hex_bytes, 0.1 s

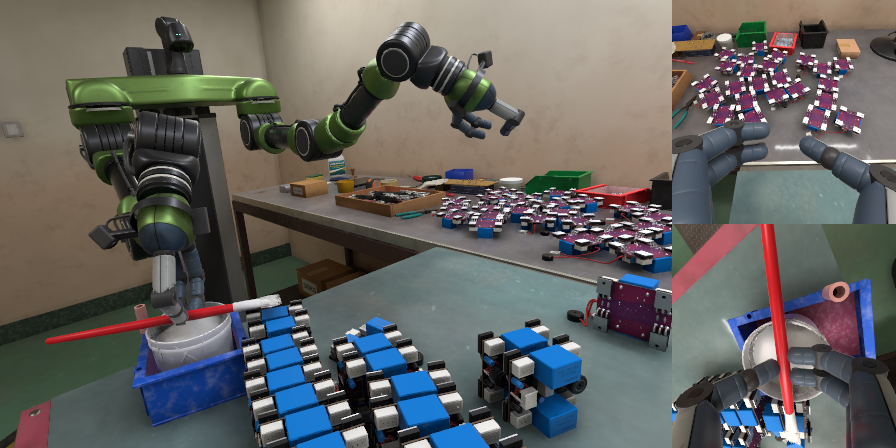R -204 206 394, 4 99 -17, -19 17 97, 7, tips 0 -12 129, 12 12 130, -12 12 130. L 300 38 710, 62 65 45, 52 9 -85, 28, tips 0 23 130, 12 -21 131, -12 -22 131. Camera 290, -2 25 97, 100 10 0

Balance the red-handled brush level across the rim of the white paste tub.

800800800800800800F158007E680080081B80280081B802800800800800800800C6E800800800800800800800800800
